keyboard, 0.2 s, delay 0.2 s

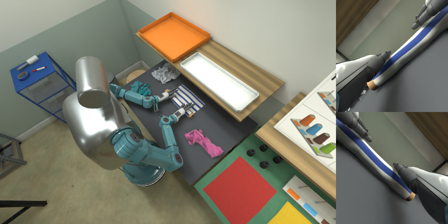R -12 1078 593, 38 88 28, 70 -47 53, 29, tips 55 104 74, 27 143 97, 4 153 102. L -126 1079 746, 38 88 28, -71 47 -53, 29, tips 56 -104 74, 27 -144 97, 4 -153 102. Base. Camera 1073, -11 86 50, 99 13 0

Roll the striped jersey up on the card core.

R> f1 x1 L> x1
